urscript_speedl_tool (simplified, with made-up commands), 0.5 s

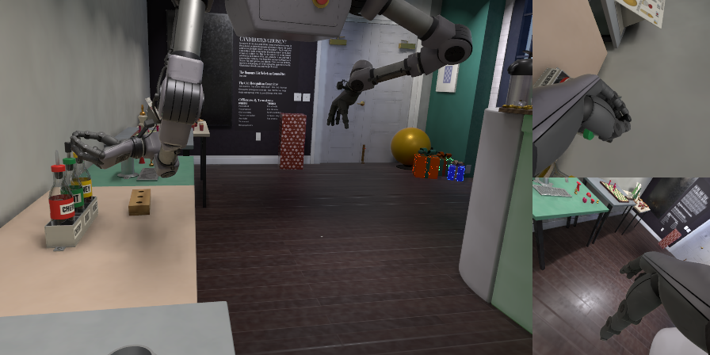R 289 148 1524, 0 100 0, -35 0 94, 96, tips 15 -12 123, 26 105 124, 5 106 125, -16 106 122, -40 102 103. L -490 159 1011, -90 -41 -15, 13 -57 81, 9, tips 14 -32 124, 21 -56 126, 5 -56 125, -12 -43 56, -28 -41 50. Base. Camera 1188, 1 24 97, 100 -3 0

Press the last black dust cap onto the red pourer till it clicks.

right: speedl(in_tool([0.000, 0.000, 0.000, 0.00, 0.00, 0.00]), a=5)
right: rq_move(0)
right: set_thumb([0.000, 0.000, 0.000])
right: set_index([0.000, 0.000, 0.000])
right: set_middle([0.000, 0.000, 0.000])
right: set_ring([0.000, 0.000, 0.000])
right: set_little([0.000, 0.000, 0.000])
left: speedl(in_tool([0.049, -0.058, 0.045, -0.29, -0.70, 0.74]), a=5)
left: rq_move(255)
left: set_thumb([0.000, 0.000, 0.000])
left: set_index([0.000, 0.000, 0.000])
left: set_middle([0.000, 0.000, 0.000])
left: set_ring([0.000, 0.000, 0.000])
left: set_little([0.000, 0.000, 0.000])
set_base([0.000, 0.000, 0.000])
